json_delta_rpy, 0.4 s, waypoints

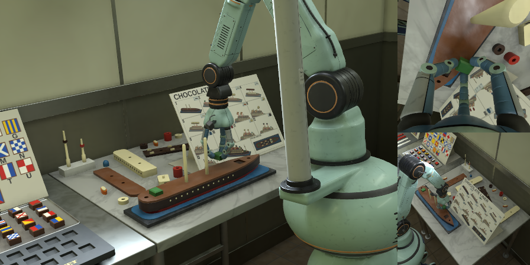R 350 68 921, 1 3 -100, 100 2 1, 27, tips 0 -21 147, 20 10 149, -18 11 148. Base. Camera -701 987 1430, 74 -60 -30, -64 -77 -6

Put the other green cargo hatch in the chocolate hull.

{"arm": {"position": {"x": -25.4, "y": -55.3, "z": -8.1}, "rotation": {"roll": 0.2, "pitch": 0.7, "yaw": -3.8}, "grip": 0.08, "thumb": {"thumb_x": 0.0, "thumb_y": 1.1, "thumb_z": 0.0}, "index": {"index_x": -6.1, "index_y": -1.4, "index_z": -1.9}, "middle": {"middle_x": 8.0, "middle_y": -2.4, "middle_z": -3.0}}, "base": {"forward": 0.1, "left": 0.2, "turn_left": 0.0}}
